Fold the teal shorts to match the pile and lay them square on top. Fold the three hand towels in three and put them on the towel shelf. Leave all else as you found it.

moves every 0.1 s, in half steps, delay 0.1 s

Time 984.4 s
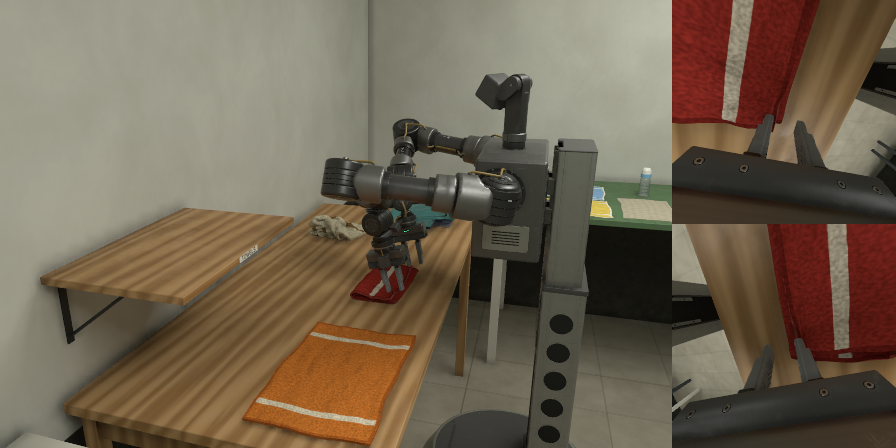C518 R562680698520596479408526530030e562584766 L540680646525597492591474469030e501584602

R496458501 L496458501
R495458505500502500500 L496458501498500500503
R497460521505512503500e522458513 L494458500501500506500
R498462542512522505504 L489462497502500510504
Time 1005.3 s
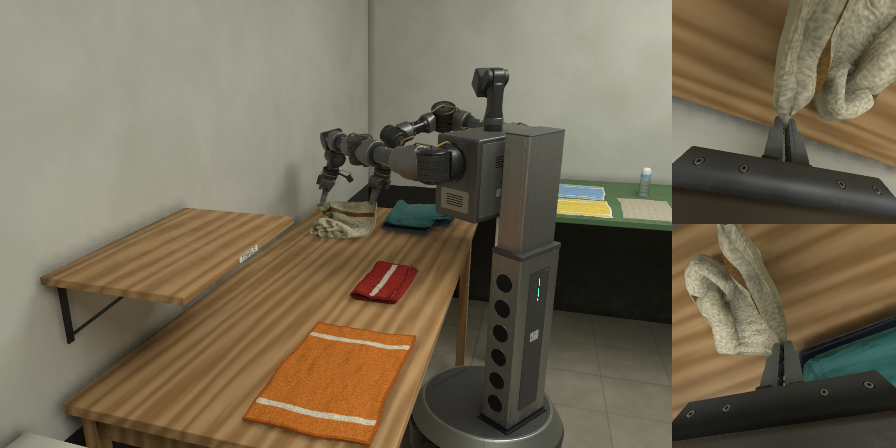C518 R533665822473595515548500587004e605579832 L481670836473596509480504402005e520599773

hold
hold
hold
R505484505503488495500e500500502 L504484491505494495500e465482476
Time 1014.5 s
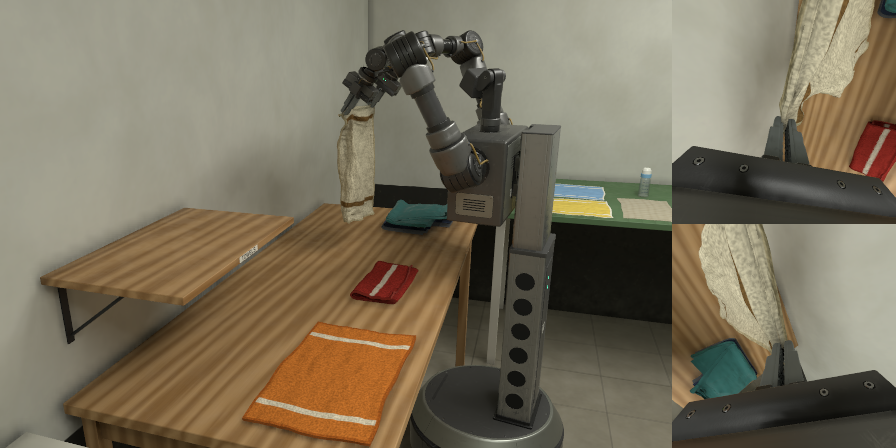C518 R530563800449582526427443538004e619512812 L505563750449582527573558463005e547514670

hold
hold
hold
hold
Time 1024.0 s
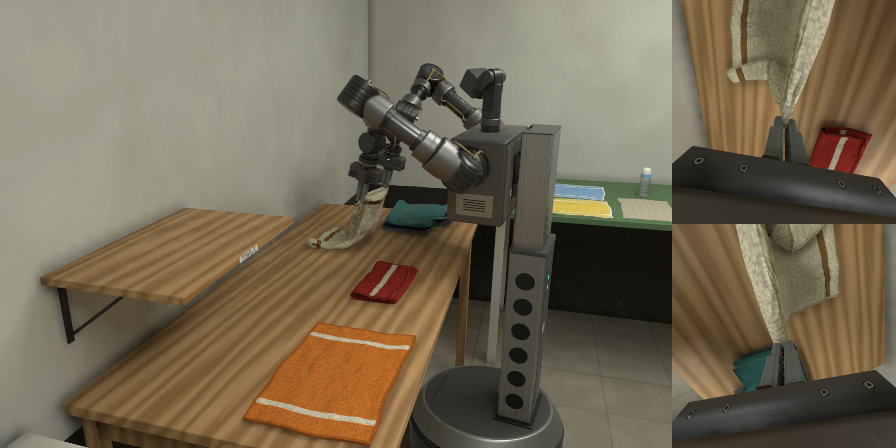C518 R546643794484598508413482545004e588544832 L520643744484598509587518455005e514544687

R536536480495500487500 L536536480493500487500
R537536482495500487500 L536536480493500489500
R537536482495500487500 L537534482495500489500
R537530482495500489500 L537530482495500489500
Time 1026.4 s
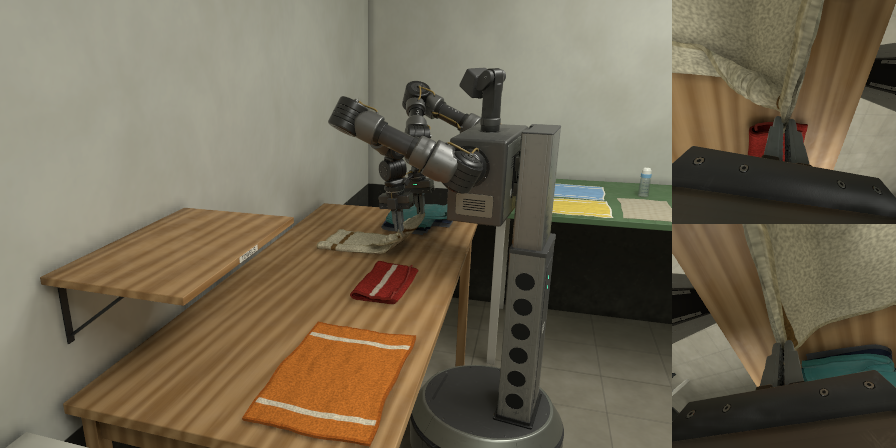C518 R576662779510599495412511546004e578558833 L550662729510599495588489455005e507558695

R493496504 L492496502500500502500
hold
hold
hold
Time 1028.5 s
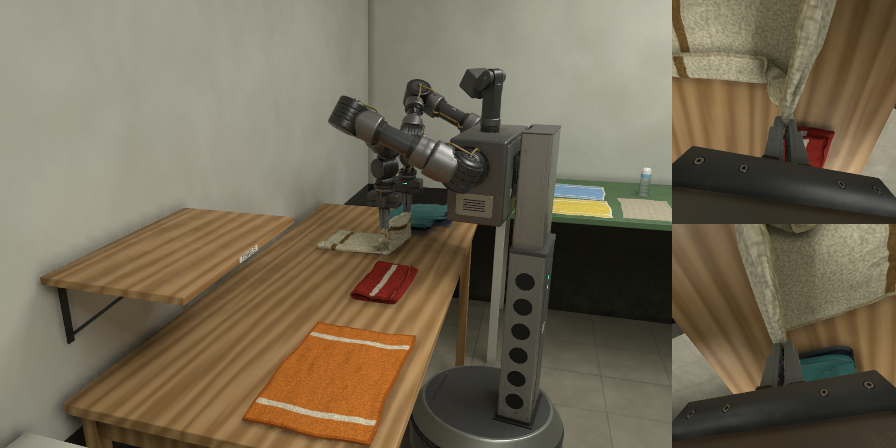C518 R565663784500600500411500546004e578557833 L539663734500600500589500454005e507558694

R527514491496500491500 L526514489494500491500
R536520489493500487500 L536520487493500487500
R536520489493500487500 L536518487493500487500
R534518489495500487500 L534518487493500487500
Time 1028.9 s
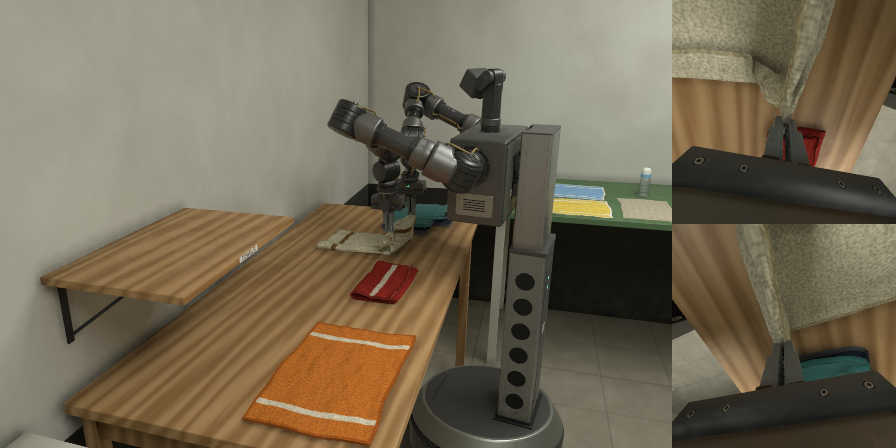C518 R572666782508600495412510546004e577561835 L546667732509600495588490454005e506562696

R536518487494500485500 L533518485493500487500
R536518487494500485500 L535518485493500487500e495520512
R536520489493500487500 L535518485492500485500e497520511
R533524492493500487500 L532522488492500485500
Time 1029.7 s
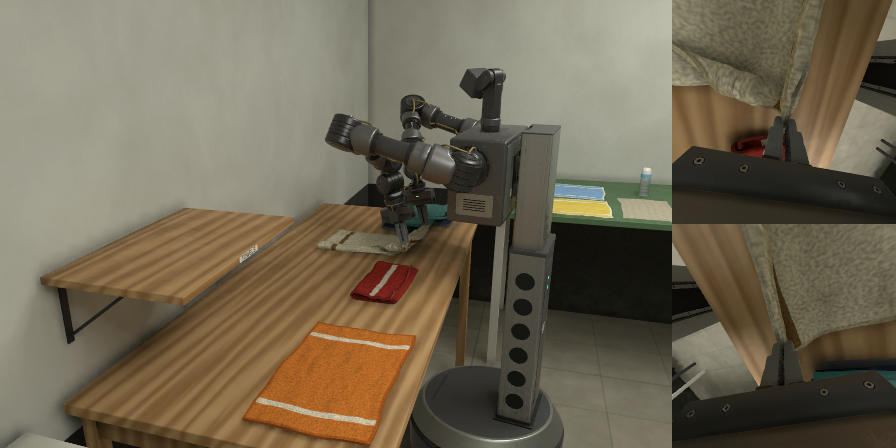C518 R583676778526596487415529544004e574574838 L558676728526596486585471456005e503574701

R527530493492500485500e495536505 L526530489493500487500
R527530493492500485500 L527530491492500485500
R527530493493500487500 L527530491492500485500
R521526495495500489500 L521526493495500489500
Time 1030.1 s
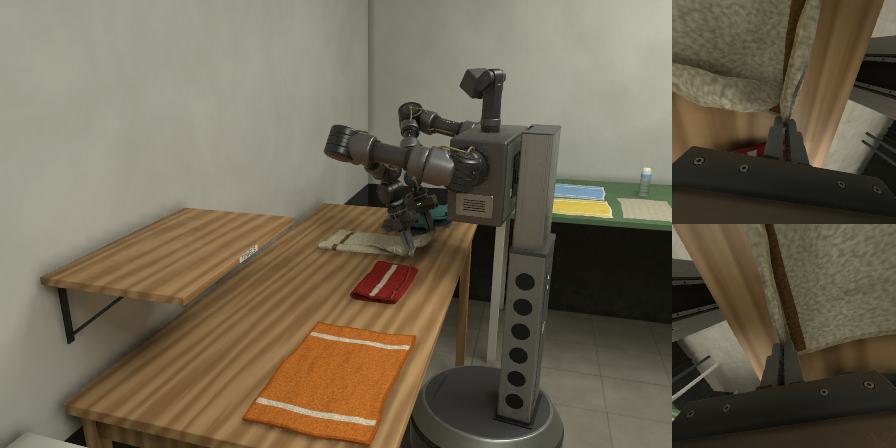C518 R589682776534592482418539542004e573582839 L563682726534592482582461458005e502583702

R515522494496500493500 L513522493496500493500
R511520495499498494500 L511518493497500495500
R511520495499500494500 L511518493497500495500
R511518495498500492500 L511518493496500493500
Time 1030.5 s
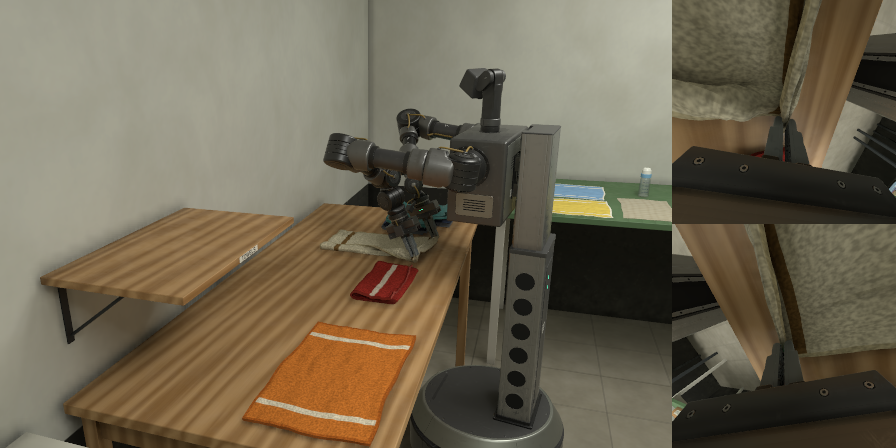C518 R592686775539590480420543541004e572588839 L566686725539590480580456459005e501589703

R511516495496500493511 L509516494496500493510
R511508495 L509510494
R511502495500500498526 L511500493498500499525
R511496493 L513494493500500500500
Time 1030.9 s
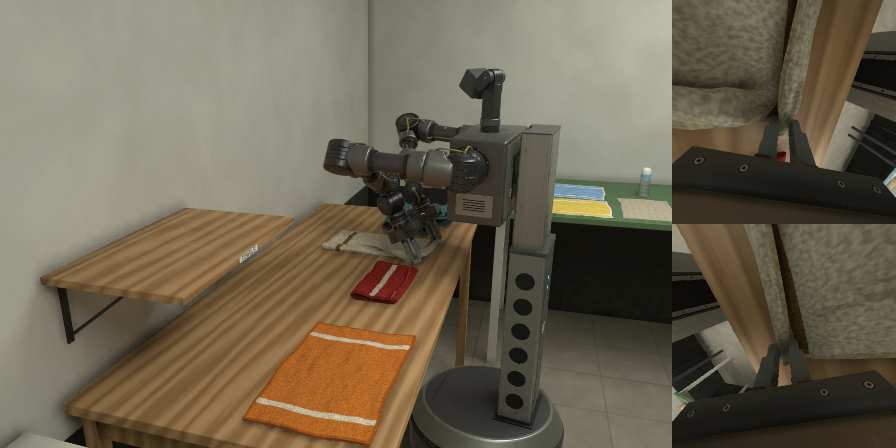C518 R594688774542588479422547541030e572591840 L568688723541588478579453460030e501592703

R511494493 L513494495
R509496496 L507498496
R505498497 L506500499
R511500495498500499500 L513500495500500498500
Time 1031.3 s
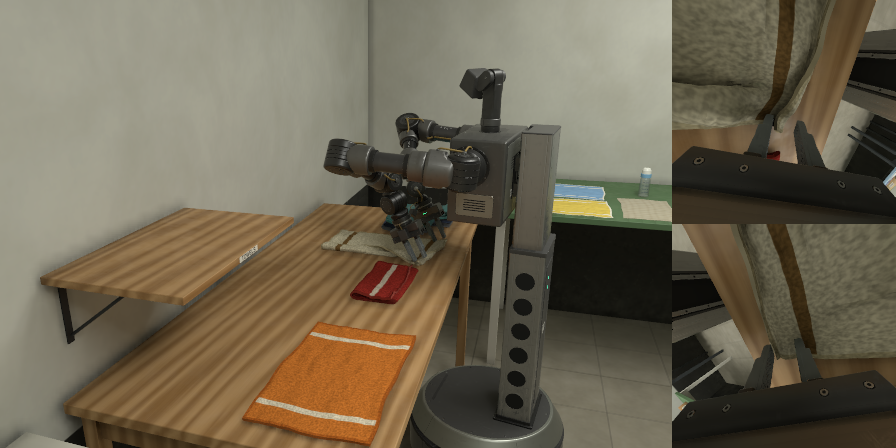C518 R596687773542588479422547541030e572591839 L570688723541588478579453460030e501592704

R520500489 L522500488497500497500
R528500487497500497500 L525500485497500497500e502508508
R528500487499500494500 L526500487499500496500e504508507
R526502487499500494500 L526500487499500494500e501506506
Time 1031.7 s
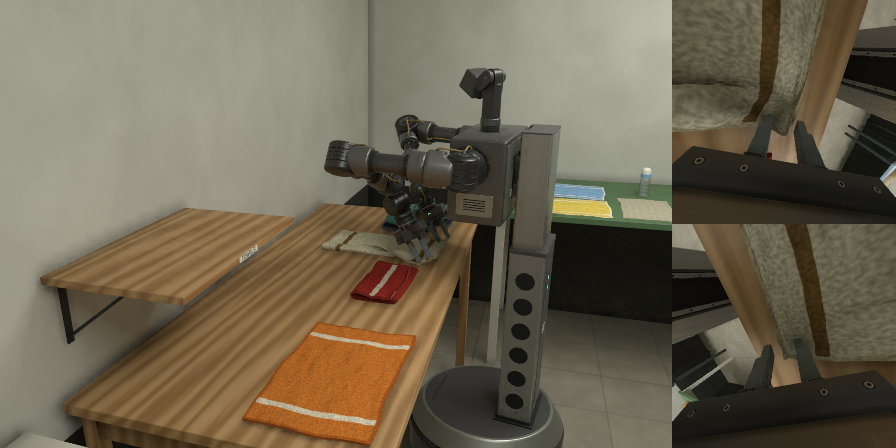C518 R600687771544587477423549540030e571593839 L574688720543587477577451460030e502594705

R525502485 L526500487497500495500e502510508
R525500485497500497500 L525500485497500497500
R524496488497500497500 L526498487499500496500
R513484495 L513484493500500498500
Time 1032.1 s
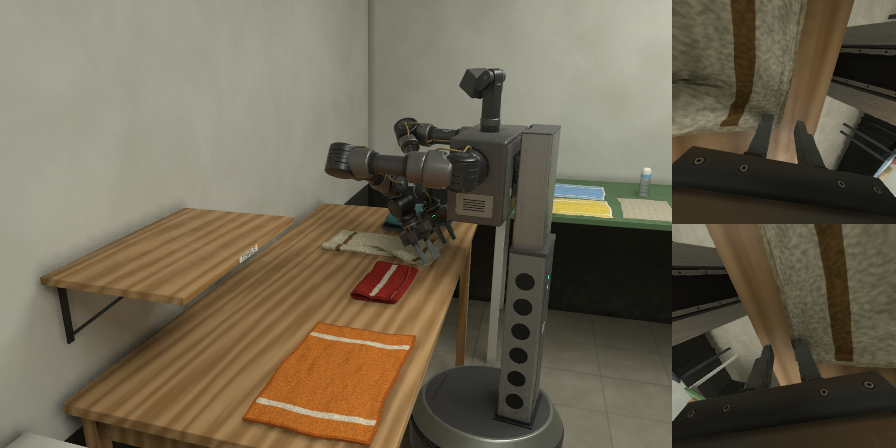C518 R605688768546585476424552539030e570596838 L580688717546585476576448461030e502596706

R500470500500500500500 L498470500
R489460505500500502500e506452500 L489460505500500502500
R489458505503500503500 L489458507501500504500
R489460507 L491458506
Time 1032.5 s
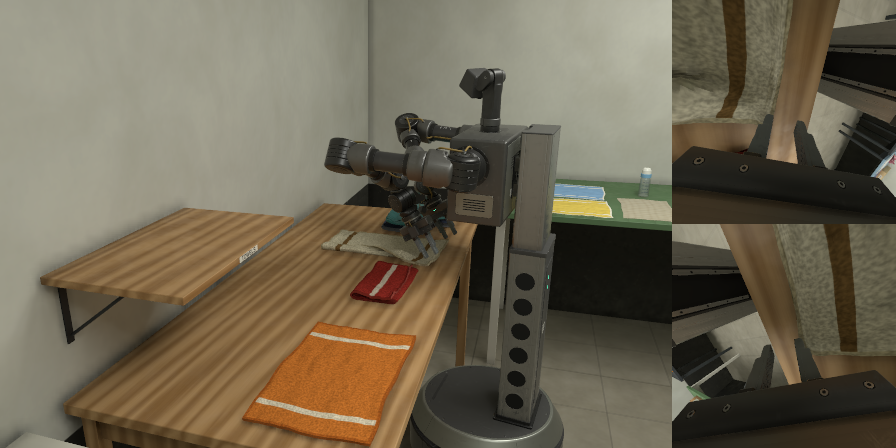C518 R604680769545586477423551540030e571588838 L578681718545586476577449461030e502589705

R487460507501500504500 L487460507503502503500
R475464517504500509500 L474468511505512505500
R463470524508500515500 L459476517508522508500
R456472530509500518500 L452480521511528510500
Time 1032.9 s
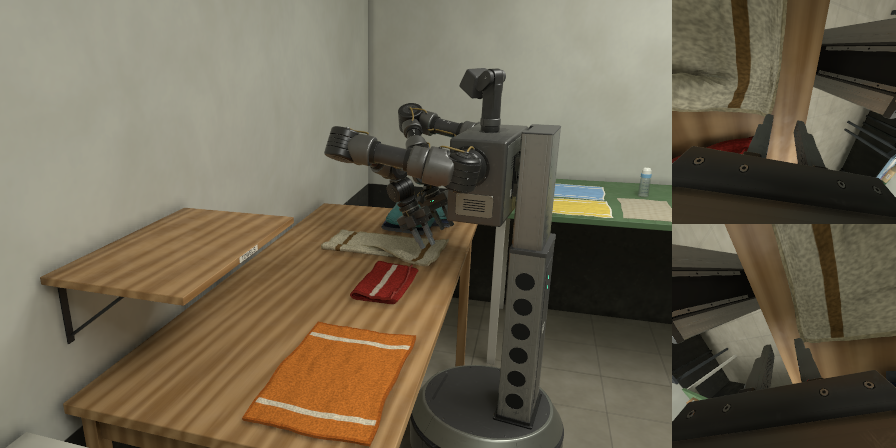C518 R600673772540589479421545541030e574578839 L573674720540588476575453453030e503580704

R456472530509500518500 L450478523511528510500
R455472532511500518500e518444499 L450478523511528510500e516450504
R454474530511500518500e517446496 L450480523511528510500
R454472530511500520500 L450480521511530510500
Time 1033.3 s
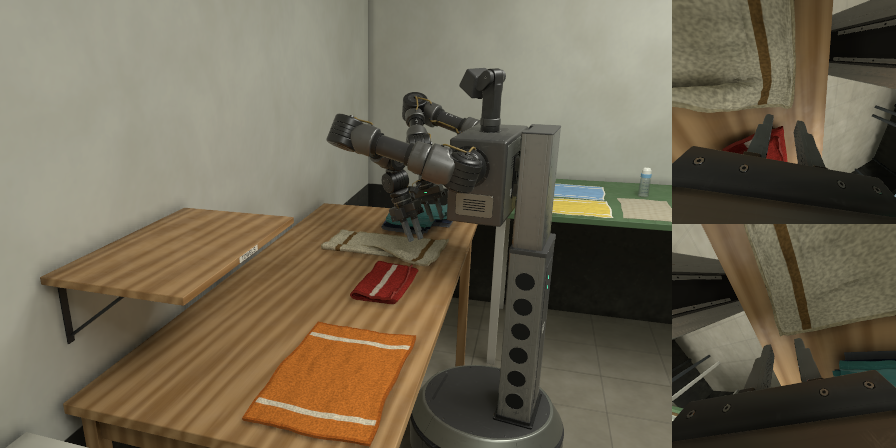C518 R590668778528595486416531544030e578567840 L563669725529593476567462436030e506570704

R454472530509500520500 L450480521509530510500
R454472530509500518500 L450478523509528510500
R454472530509500518500 L451478525511528510500
R455472532511500518500 L451478525511528510500
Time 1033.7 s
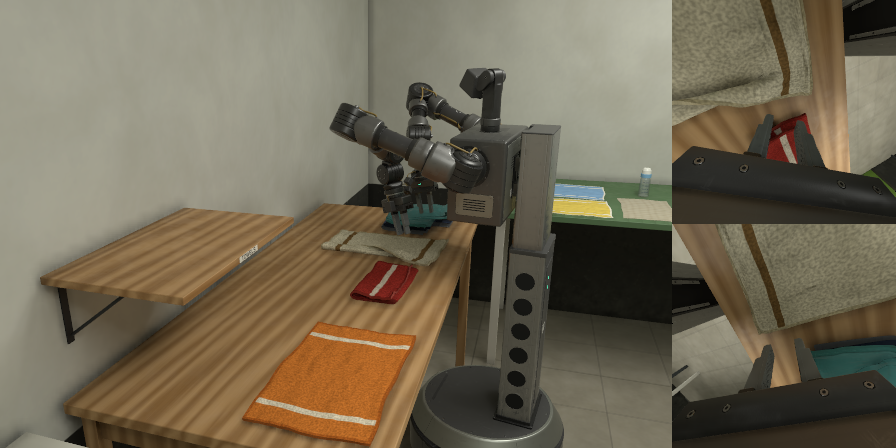C518 R581662784515599492412517545030e583559840 L553665730518596478554471421030e508563704

R454470530511500520500 L450480523511528512500
R456472530511500520500 L450480523511528512500
R458472529509500518500e519466495 L452480522511528510500e512470491
R474482519507500511500 L470486514
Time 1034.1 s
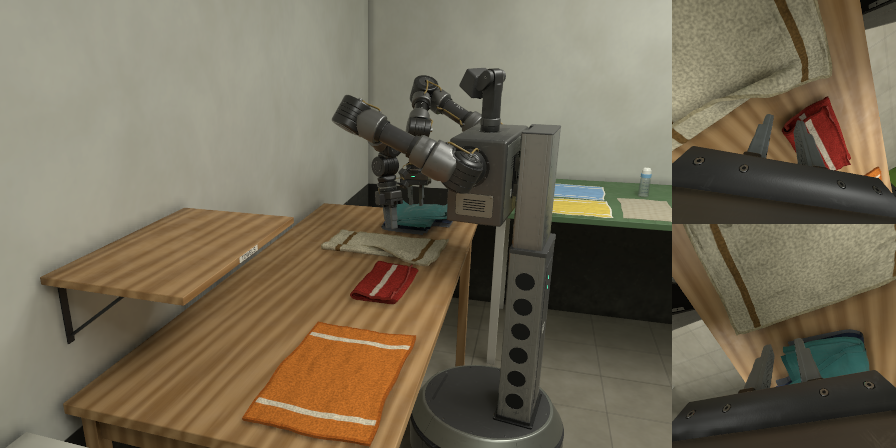C518 R572656790501600499411502546030e587553840 L543661734507598483539481410030e511557702

L489494505502506501500
R498500500
hold
hold
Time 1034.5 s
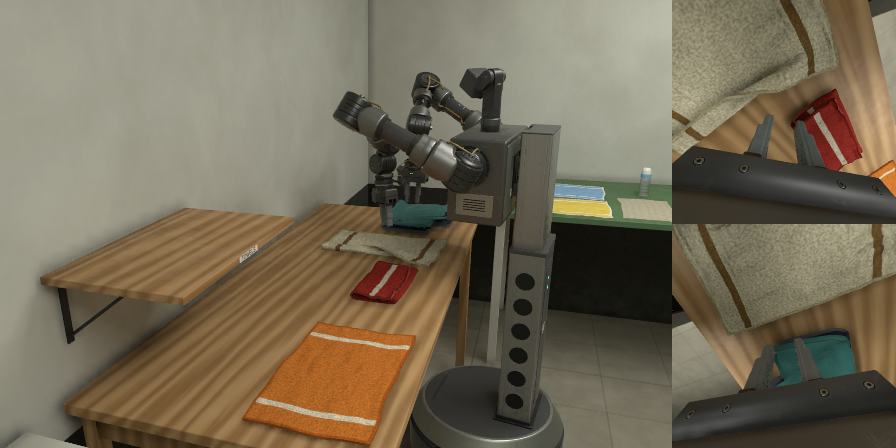C518 R570655791500600500411500546030e587551839 L541660735506598483536482409030e511556702

L482510519503488503510
L464520538505474505520
L453526549507466504500
L453524551507466502530
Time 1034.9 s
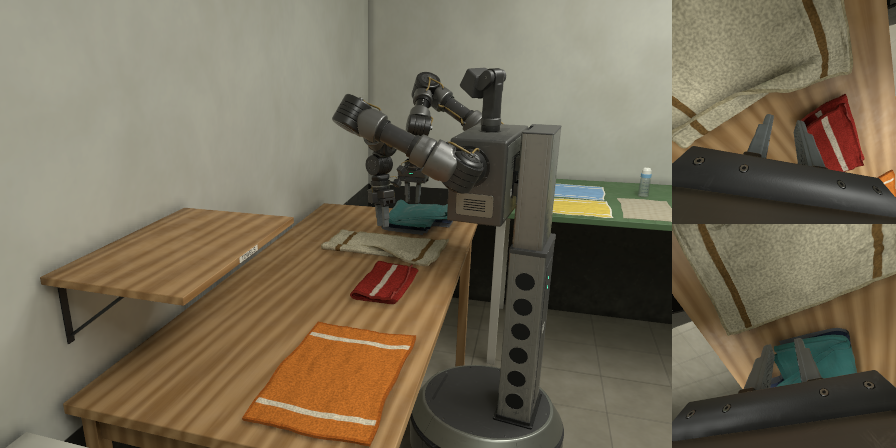C518 R570655791500600500411500546030e587551839 L535663741506599487549486414044e509560703

L455524549507466502500
L457524548507466504512
L455524549508466506500e495524512
L453522549507466504509e497522513
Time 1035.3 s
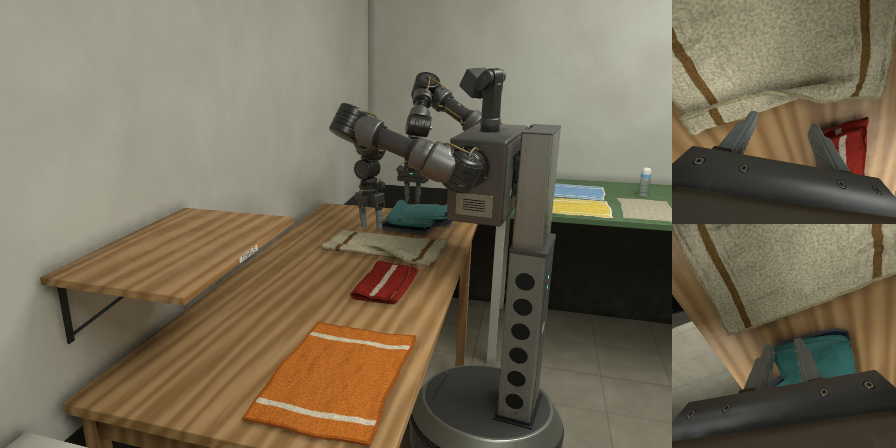C518 R570655791500600500411500546030e587551839 L526668751506600493569491428070e508566705

L453524549507466504500
L455524549507468504510
L455524549507468504500
L453524549509466504510
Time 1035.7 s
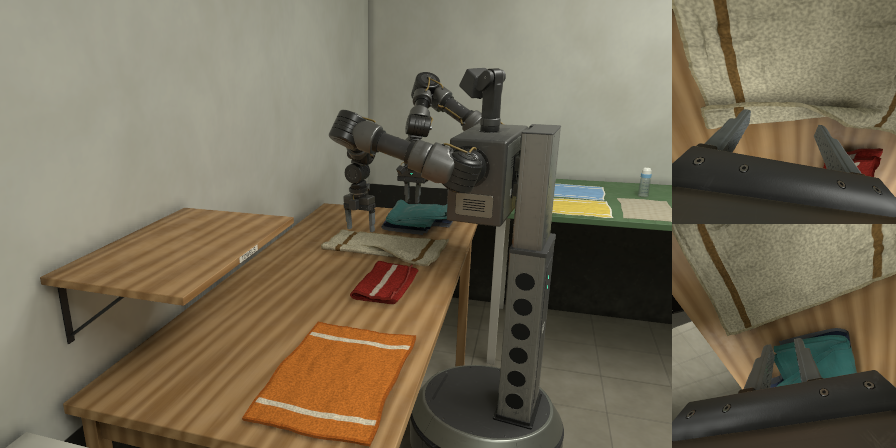C518 R570655791500600500411500546030e587551839 L515674763504600500586496449096e507572708

L454524547507466504500
L456524544507468504500
L471528534505480503500
L488532519
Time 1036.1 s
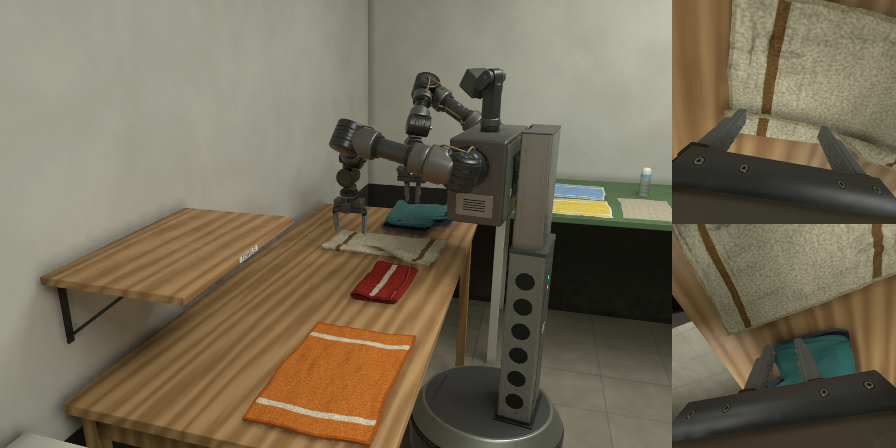C518 R570655791500600500411500546030e587551839 L508679770502600505594500465100e507579712

L499536511e504520516
L500536508500500502500
L498536509
L498534509
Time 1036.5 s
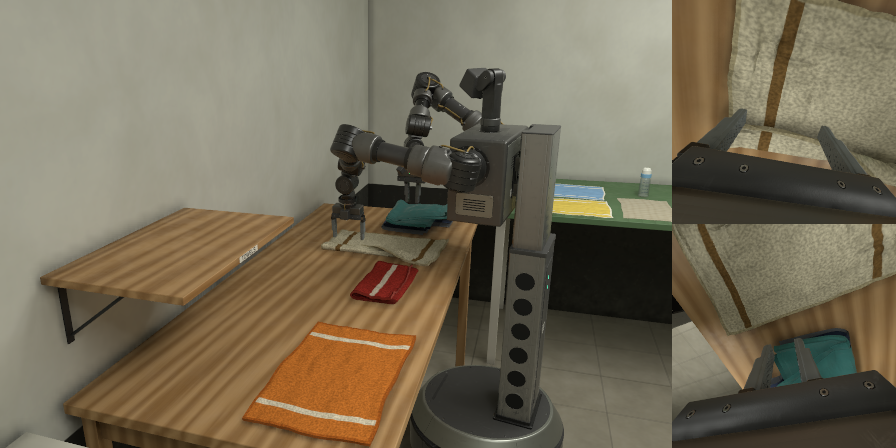C518 R570655791500600500411500546030e587551839 L508686772501600505594500465100e508584716

L499526504
L500514498
L499510494
R500500500 L498508492
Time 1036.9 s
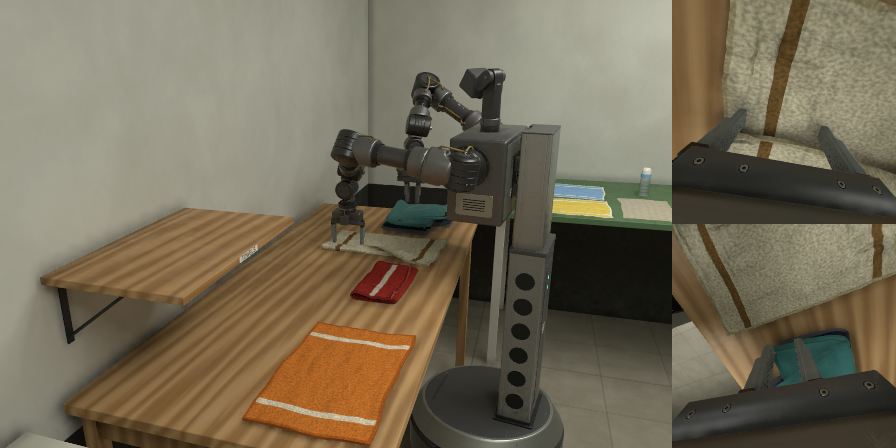C518 R570655791500600500411500546030e587551839 L507690772501600505594501465100e508587716

R493500504500498500500 L496506484
R484500508 L494502477
R478500510500496500500 L491500471
R477500508 L488500470
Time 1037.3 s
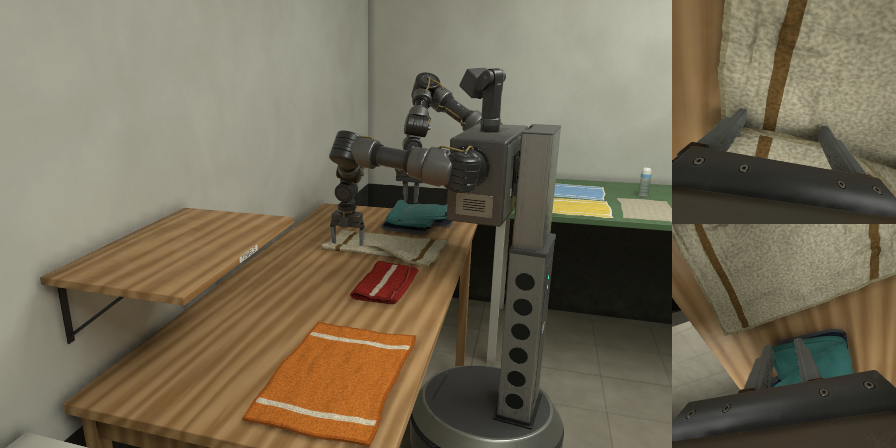C518 R568655793500600500410500545030e587552840 L506691768501600505594501465100e506588713

R478500510500496500500 L491500471
R478500510 L491500471
R478500510498496500500 L491500471
R478500510 L490500469
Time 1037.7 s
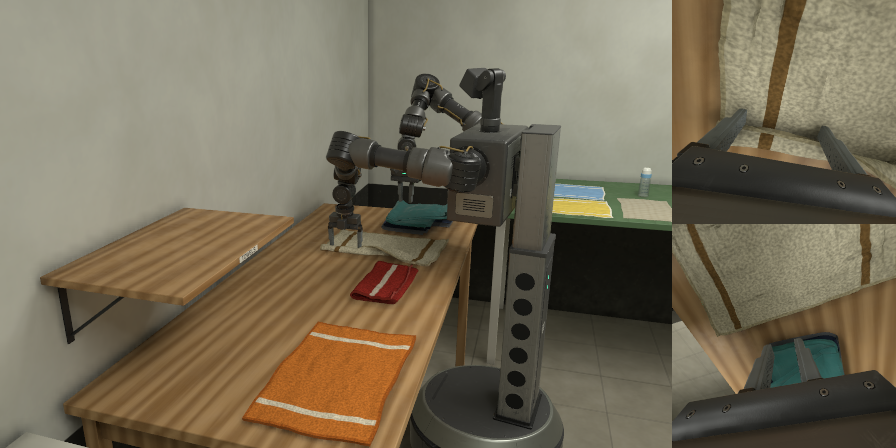C518 R563655795500600500409500542030e587553841 L504691762501600505594501465100e503587707

R478500510500496500500 L491500471
R478500512 L491500471e492490477
R478500510500496500500 L491500471
R478500510500496500500 L491498471
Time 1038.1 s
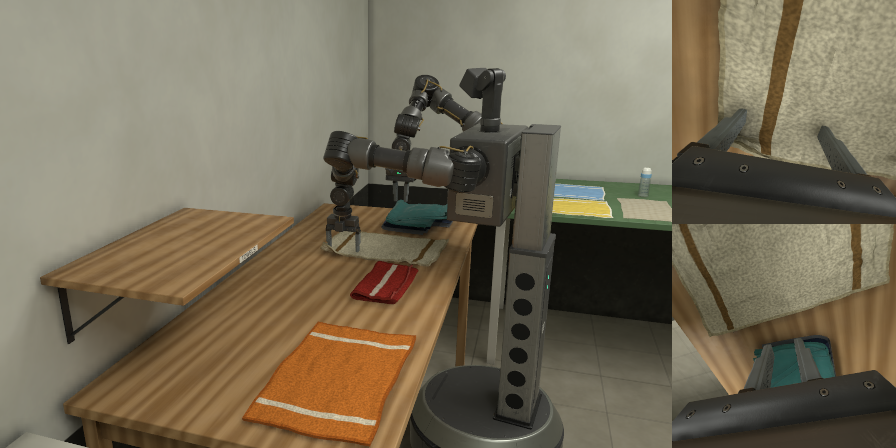C518 R558655797500600500408500540030e587554842 L502691756501600505594501465100e501586702

R478500510 L491498471
R478500510500496500500 L491500471
R478500510 L490500469
R478500510500496502500 L491500471
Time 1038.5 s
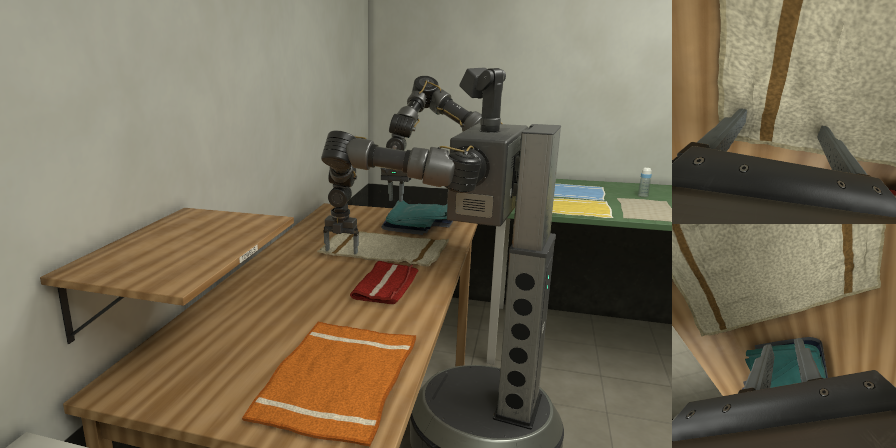C518 R554655799500600499407501538030e586555842 L500691751501600505594501465100e500585697

R478500512 L491500471
R476500510500496500500 L491500471
R464504513 L489494472
R451508517e484508486 L485488475
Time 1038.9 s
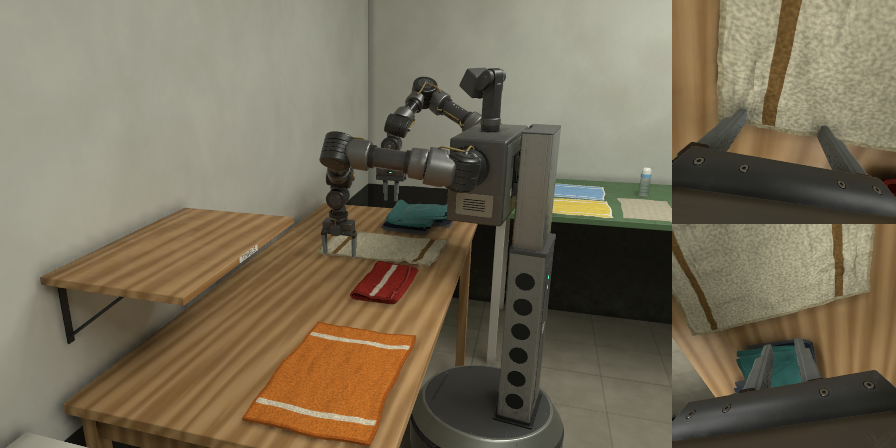C518 R548656801500600499407500536030e585556841 L498690745501600505594501465100e498585691

R443512519 L483486475
R440512517500500502503 L484484477500500500488e494500467
R440516515 L483474490e496496476
R437518512500500500504 L483466504500500500482
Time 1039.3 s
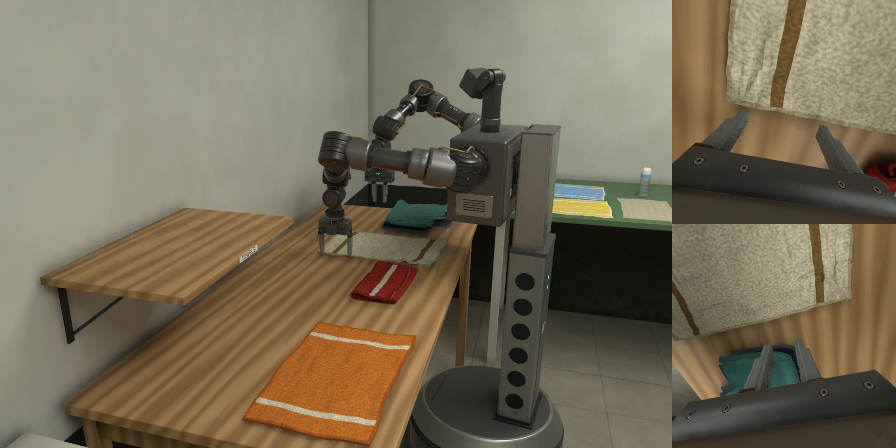C518 R536658805500600500407500536033e581559838 L495687741501600505594501465088e497584686

R435520510 L479460516
R433520511 L479460516500500500488
R434518508 L479460514
R434518508500500502504 L479460514500500500488
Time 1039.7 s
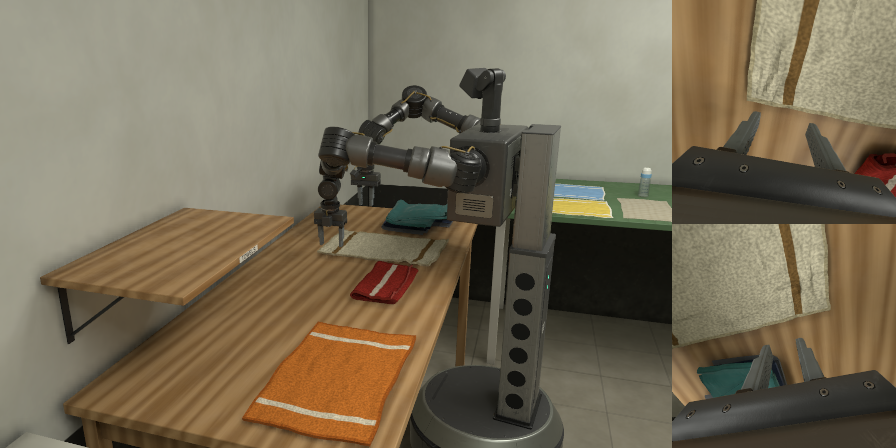C518 R523662807501600499407501536034e573565831 L490679744501600505594501465064e498579686

R434518508 L481460513
R434520508 L481460515500500500488
R434520508 L481460515
R438518507e466546455 L481462513
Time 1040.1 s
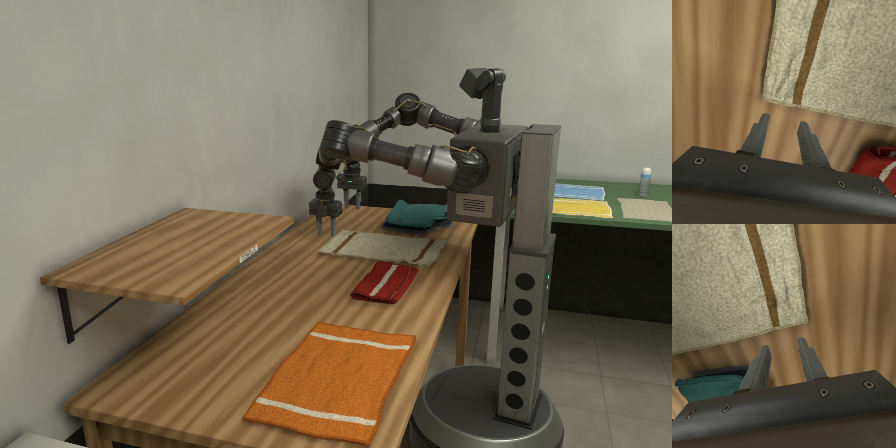C518 R509666809500600499407501536038e566572822 L486671747501600505594500465040e500575688

R460510504 L485476508
R486504502502500501503
hold
hold
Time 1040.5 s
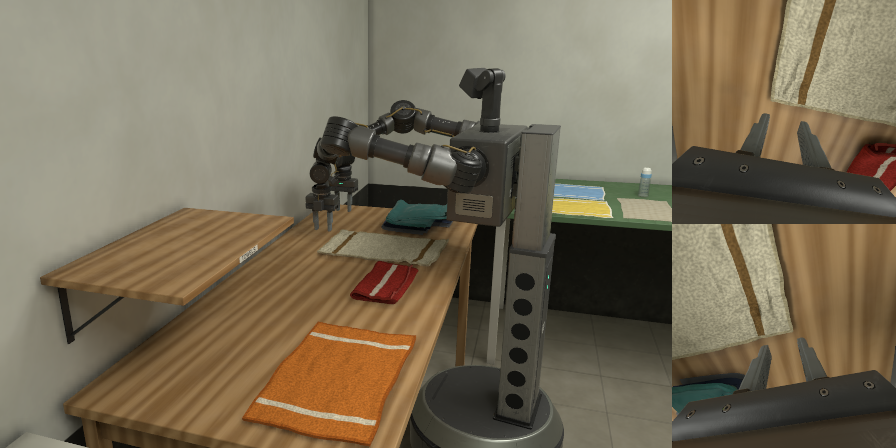C518 R504668809500600500406500535041e563576818 L484668748501600505594501465040e500573689

hold
hold
hold
hold
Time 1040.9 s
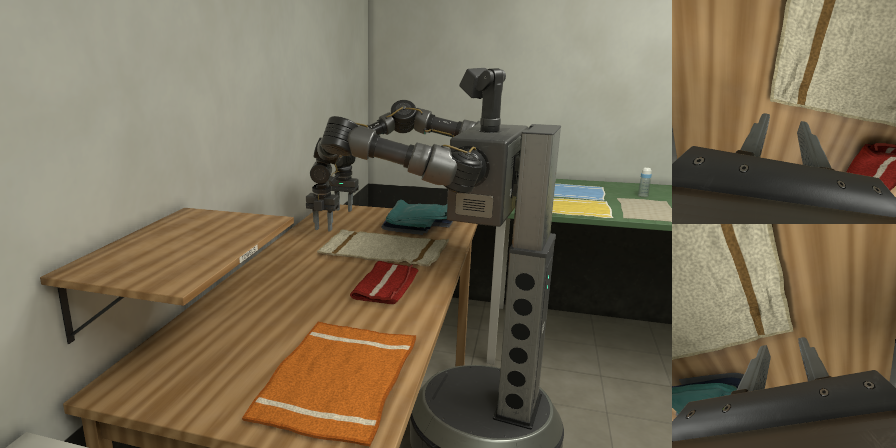C518 R504668809500600500407500535041e563576818 L485668748501600505594501465040e500573690

R502520500498500499500 L500520506498500499500
R499542496497498497500 L499540511495498497500
R499556496e486554493 L498554515495498497500
R497554497499498496500 L496554517495498497500
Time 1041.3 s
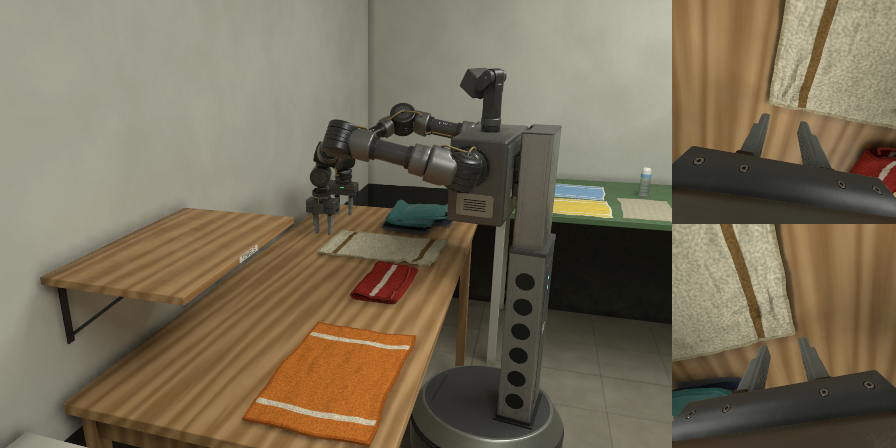C518 R504674809501600499406502535041e562582817 L484674749503600503594498466040e500578694

R500552494499498496500 L498554515e504536540
R500550494499498496500 L502552514496500499500
R500550494 L499550513496498499500
R499550494499498496500e489552482 L500548515495498497500
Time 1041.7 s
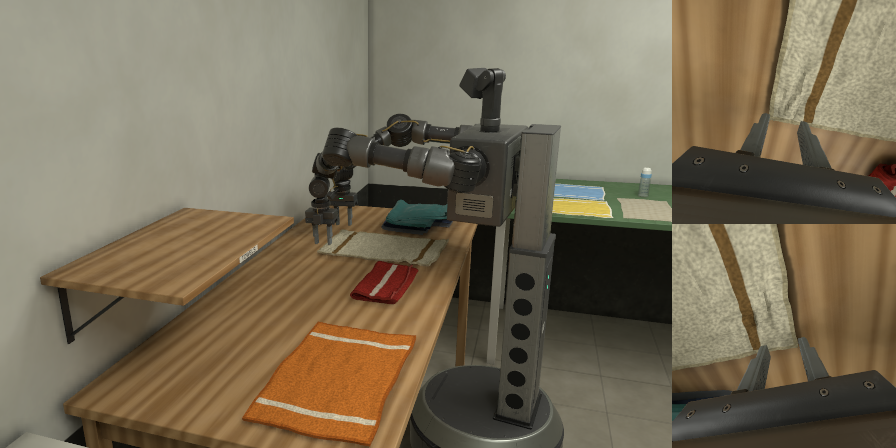C518 R504685807504600498406505534041e559591814 L484685752504600500594496466040e501585702

R499536496e493542487 L498536509
R500522500 L499520504
R500508500 L500510500
R504512499 L504512499
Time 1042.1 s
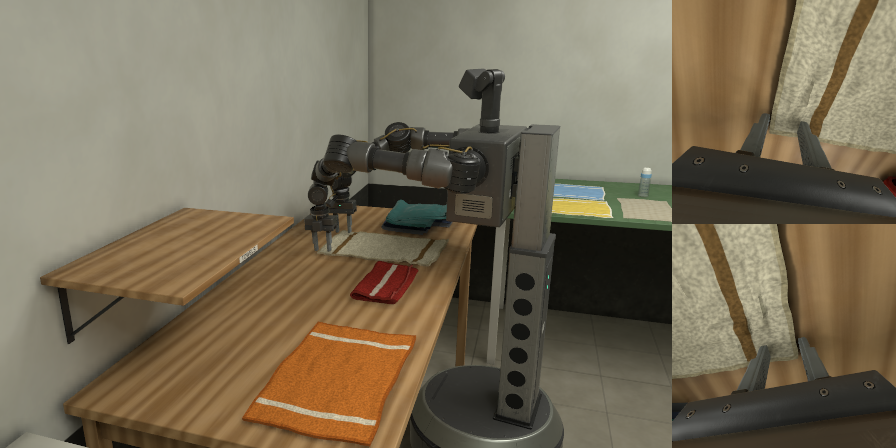C518 R504691807506600498406506533041e558597812 L484691754506600498594494467040e502590705

R502510500 L500510500e498514499
R500512500500500500493 L500510500500500500493e497518497
R502508500 L502508500
R504506499500500500490 L504506499500500500490
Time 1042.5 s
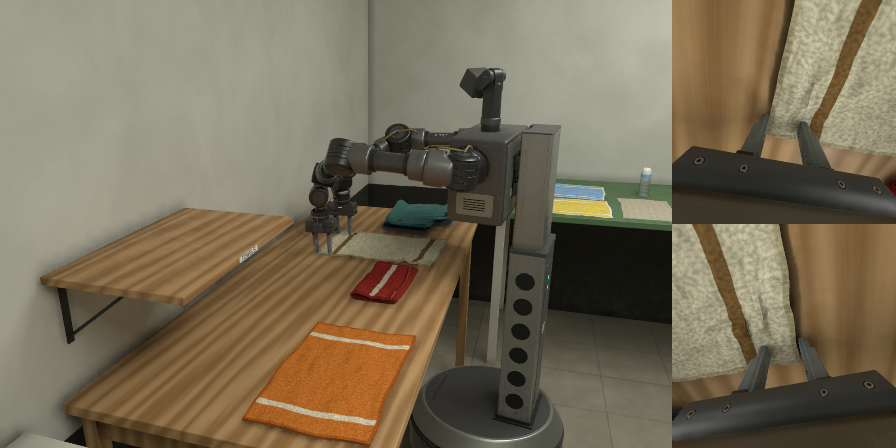C518 R504692807505600498406506533033e558598812 L484692754505600498594495467037e502592705

R504506499500500500492 L506506499500500500490
R504506499500500500490 L507506496500500500490
R506506499 L505506497
R506506499500500500490 L505506497500500498492
